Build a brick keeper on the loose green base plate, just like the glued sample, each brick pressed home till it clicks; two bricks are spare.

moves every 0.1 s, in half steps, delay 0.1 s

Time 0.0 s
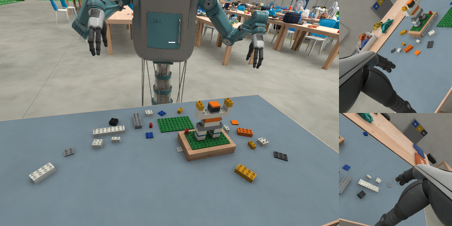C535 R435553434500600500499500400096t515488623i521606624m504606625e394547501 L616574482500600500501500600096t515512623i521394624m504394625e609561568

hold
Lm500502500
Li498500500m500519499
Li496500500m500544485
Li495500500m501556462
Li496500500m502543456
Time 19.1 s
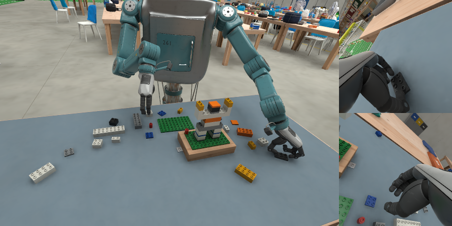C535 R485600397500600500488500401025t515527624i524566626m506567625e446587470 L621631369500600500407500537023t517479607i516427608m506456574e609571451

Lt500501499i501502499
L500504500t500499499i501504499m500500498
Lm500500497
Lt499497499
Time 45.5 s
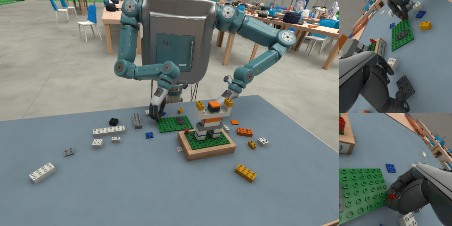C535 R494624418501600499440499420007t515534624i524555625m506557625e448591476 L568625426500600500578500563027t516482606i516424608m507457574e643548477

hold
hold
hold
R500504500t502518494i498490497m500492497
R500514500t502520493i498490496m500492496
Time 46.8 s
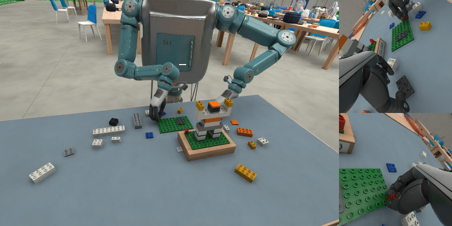C535 R494626417501600497440498420006t514534624i524554625m506557625e448592477 L568625426500600500578500563027t516482606i516424608m507457574e643548477

hold
R498520504502500500500
hold
hold
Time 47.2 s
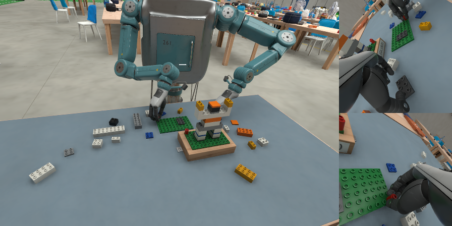C535 R494626417502600496440498420006t514534624i524554625m506557625e448592477 L568625426500600500578500563027t516482606i516424608m507457574e643548477

R498510504t502516495i498493497m500494497 L500510496
R498502504t501505498i499498499m500498499 L498520496
R498500502t500499500i500500499m500501500 L498528498
Rt500498500i500501500 L498528502t500498500i500503500
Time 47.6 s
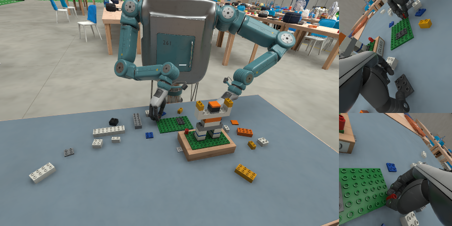C535 R494626418501600498440499420008t515533624i524555625m506558625e448592477 L568629425500600500578500563027t516482606i516424608m507457574e642550476

Rt500498500i500501500m500502500 L500520502t500495500i500505500
R500498500t500498500i500502500m500502500 L500510500
R500492500t500495500i500507500m500506500 Lt501496500i501505500
R500484500t500494500i500511500m500508500 L500502500i501505500
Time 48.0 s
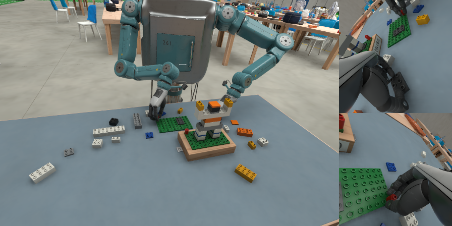C535 R494626418501600498440499420013t514531624i524557625m506560625e448592477 L568631426500600500578500563021t516478606i517428608m507457574e641551476

R500474500t501496500i500509500m500506500 Li501505500
R500468500 Lt500502500i500501500
R502472500 Lt499499499i500503498m500500499
R500482500 Lt500495498i501505497m500500497
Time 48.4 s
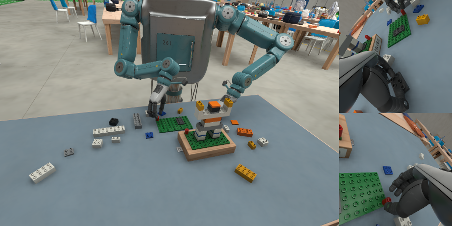C535 R494619418501600498440499420025t515527624i524567625m506567625e448591475 L568631426500600500578500563020t517479606i517431608m507457574e641551476

R500492500 Lt500495499
R500498500 Lt500498499i500503499m500500497
Lt500500499i500503499m500500497
Lm500500497
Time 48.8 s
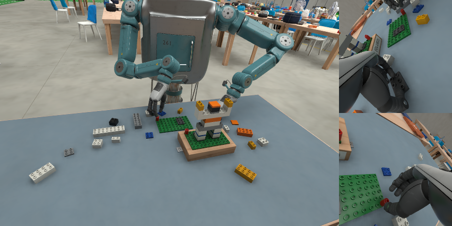C535 R494618418501600498440499420026t515526624i524567625m506567625e448591475 L568631426500600500578500563020t517478606i517430607m507457570e641551476

Lm500500497
Lt500499500m500500497
R498498500t500497500i500503500m500504500 L500500500
R492490494500496502500t500493500i500507500m500508500 L500490500500498500500
R480482485500492502500 L498480500500496500500
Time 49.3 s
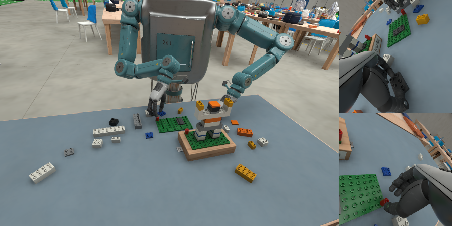C535 R494618418501600498440499420027t515526624i524567625m506567625e448591475 L568631426500600500578500563020t517478606i517431607m507456566e641551476

R465480475500486500500 L490470498500490500500
R451480462500482500500 L476464495500482500500
R436484452500478500500e434476488 L456462491500472500500
R424486444500476500500e424470490 L440462486500466500500
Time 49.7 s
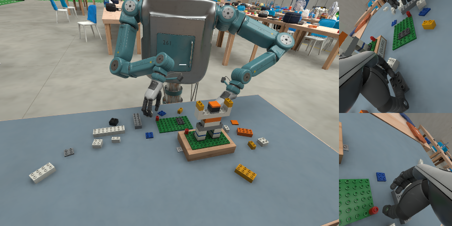C535 R486614411500600498449499414040t515520624i524574625m506575625e438587472 L565625425500600500571500571020t517478607i517431607m507457566e640552475

R418488439502474500500 L428466484500464500500m500499499
R416492439502474500500 L424472484500464500500t500498499e444562452
R418496439500474500500 L424478484500464500500t500497499i501504499m500499498
R418500439500472500500 L424484484500462500500
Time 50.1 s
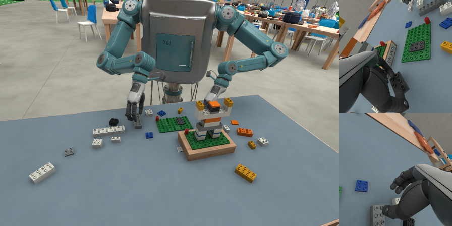C535 R468612399500600499467500406040t515520624i524574625m506575625e423580471 L550618422500600500550500587020t517478607i517431607m507456565e629565466

R418502439500472500500 L422488485498462498500t500496498i501506498m500500498
R416506439500474500500 L422490485498464498500t500495498
R418512439500474500500 L420492485500464500500
R422518443500474502500 L422496483500464500500t500496498e389538464
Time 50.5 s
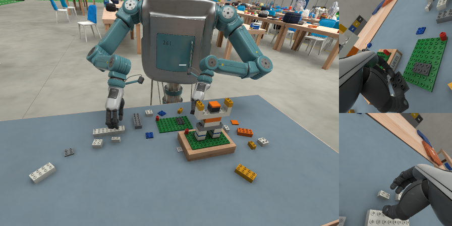C535 R451613385500600500486500401040t515520624i524574625m506575625e415574471 L533615418500600500524500597020t517478607i517430608m507455563e608578457

R434526452498478500500 L422502483500464500500e387528470
R449530462498482500500 L422506483500464498500t500494498i501509497m500499500
R471530479500486500500 L422514485500464498500
R486526490500492500500 L428522486498464500500
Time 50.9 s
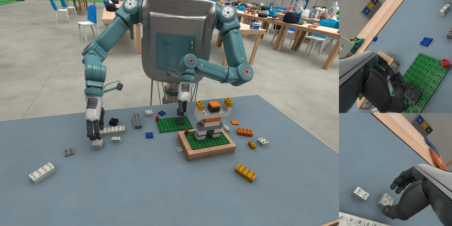C535 R439617377500600500501500400040t515520624i524574625m506575625e413571469 L519616415500600501500499600020t517477607i517430608m507455563e590583452

R496516498500496500500 L446532490498470500500
L468538495498478500500
L486536498498488500500
L496528500
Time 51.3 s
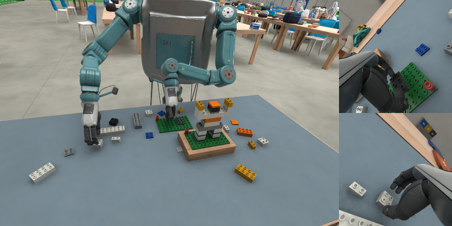C535 R437620375500600500505500400040t515520624i524574625m506575625e414571469 L507623413501600500477500597020t517478607i517431608m507455563e571586454

L500516500t500496498i501507498
L500506500500500502500t500498499i501505499
L500502500m500501501
Li501505498
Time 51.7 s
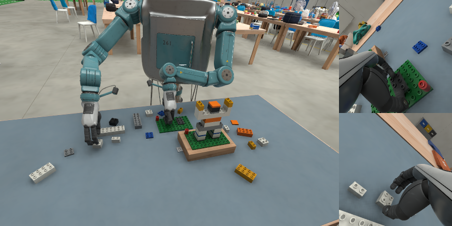C535 R437620375500600500505500400040t515520624i524574625m506575625e414571469 L506626413500600500476500597020t517478607i517431608m507455563e571587455

Lm500501502
hold
hold
L500506500
L500512502500502500500
